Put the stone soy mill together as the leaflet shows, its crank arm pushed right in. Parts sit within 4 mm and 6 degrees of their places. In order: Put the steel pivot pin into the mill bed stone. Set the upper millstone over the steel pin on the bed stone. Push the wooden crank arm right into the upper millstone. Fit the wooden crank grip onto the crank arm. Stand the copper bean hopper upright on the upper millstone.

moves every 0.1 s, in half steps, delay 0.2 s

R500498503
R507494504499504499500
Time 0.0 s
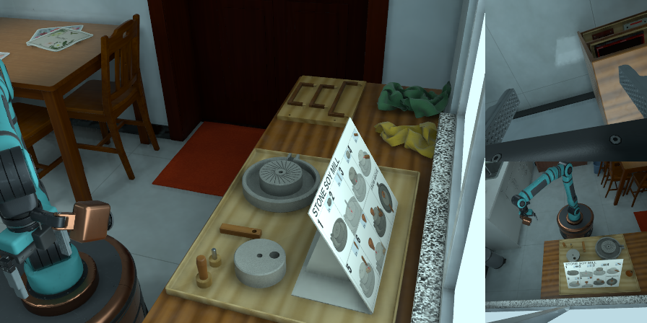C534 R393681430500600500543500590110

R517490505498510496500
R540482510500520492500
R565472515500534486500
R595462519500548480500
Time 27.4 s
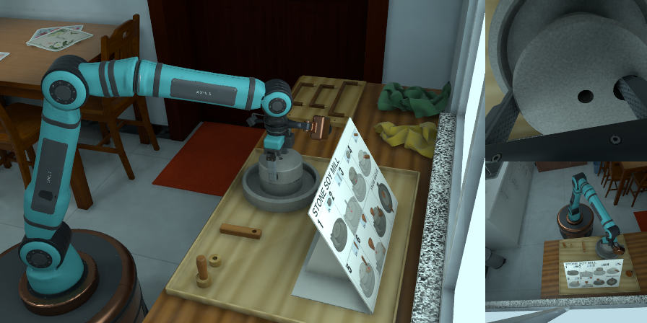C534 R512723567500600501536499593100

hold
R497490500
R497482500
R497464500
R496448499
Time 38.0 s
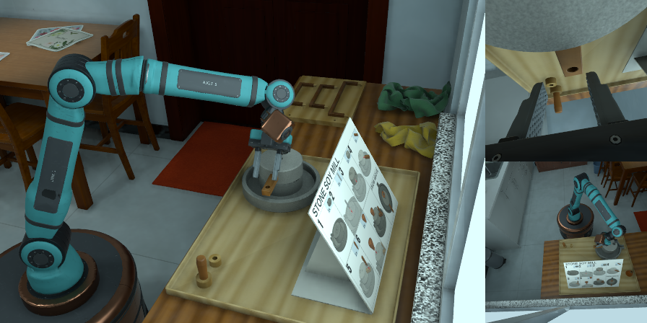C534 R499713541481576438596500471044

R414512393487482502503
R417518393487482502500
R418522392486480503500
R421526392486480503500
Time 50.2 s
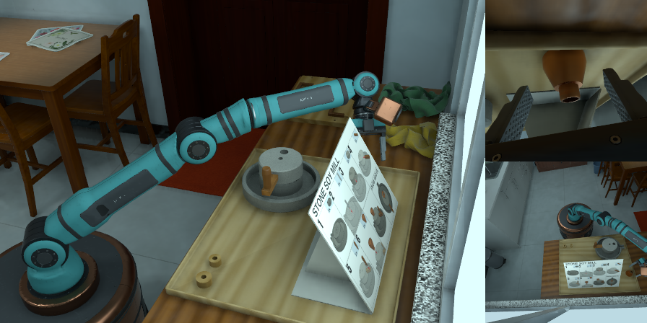C534 R583734584499577436600500499071

R496528472
R495524476
R497518483
R498510487
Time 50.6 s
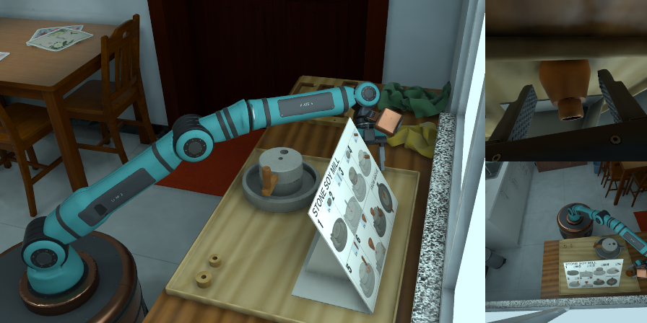C534 R582740579499577436600500499068

hold
R498498496
hold
R497496500500500500483
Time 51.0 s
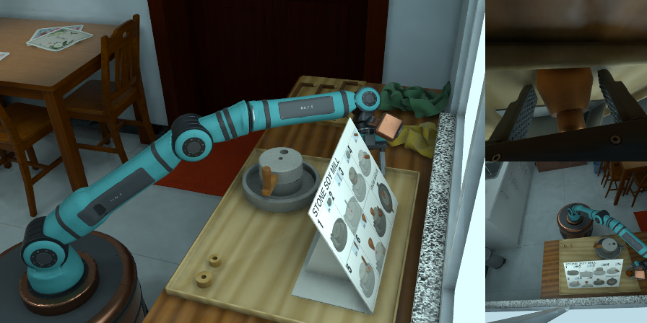C534 R583742578499577436600500499068

hold
hold
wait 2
R496496499501500499494
hold
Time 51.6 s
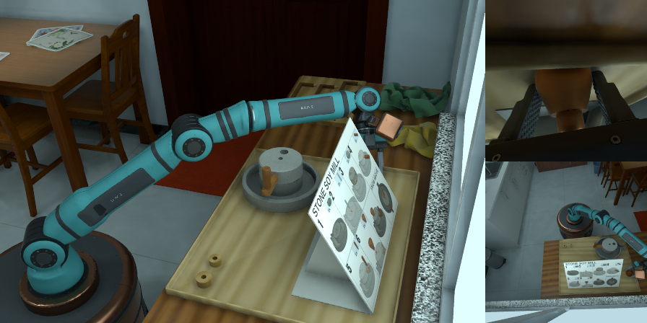C534 R583742578499577436600500499055

hold
hold
R499492499
R499484499
R491468497503498500500
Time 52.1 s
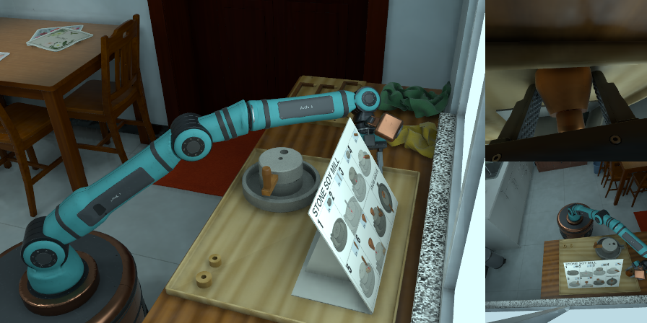C534 R582742578499577436600500499055

R483452495506496500500
R466430492511492500500
R453416488517490500500
R435408485523486499500
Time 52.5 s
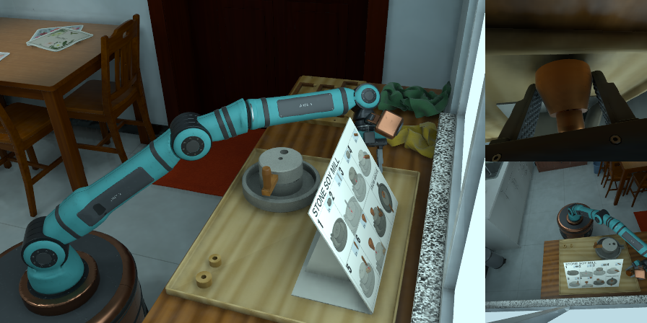C534 R582738578500578437600500500055

R423406482526484502500
R413406481528482502500
R409408480530482504500
R405412475530484504500
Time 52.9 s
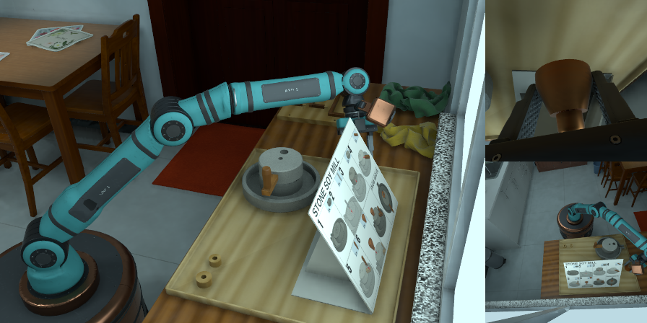C534 R570721575505586449600500509055

R400414474528484505500
R399418473528484505500
R399420470528482508500
R396424470528482508500
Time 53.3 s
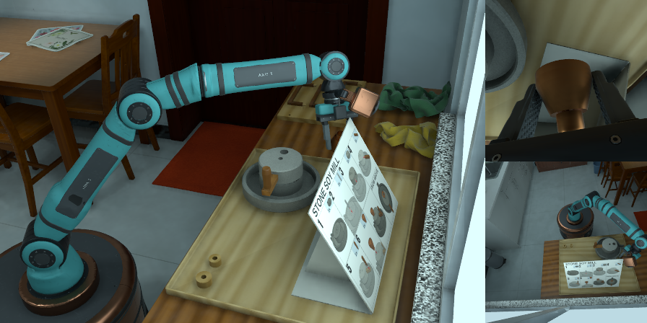C534 R553706571507594466598500520055

R394428466527482509500
R390432464527484509500
R389438460527484509500
R387448456527484509500
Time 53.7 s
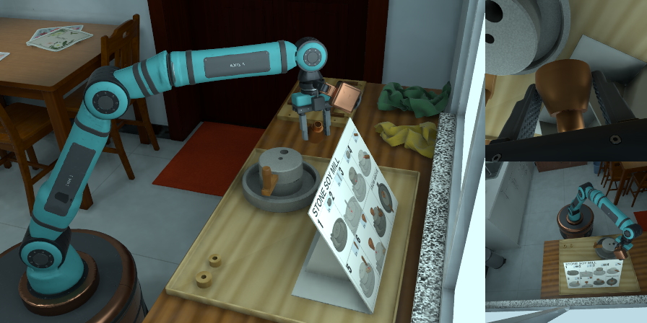C534 R537695566506598481596500530055

R384458450526482511500
R387474445526482514500
R388492440526482514500
R395516436526484514500
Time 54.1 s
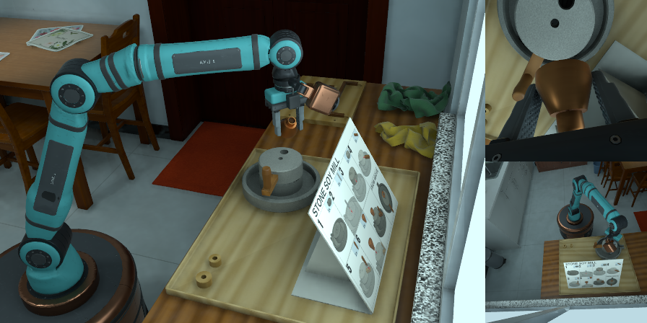C534 R515685558500600500591500541055

R402534434524484515500
R414556434524484515500
R428574437523482516500
R439590439523482516500
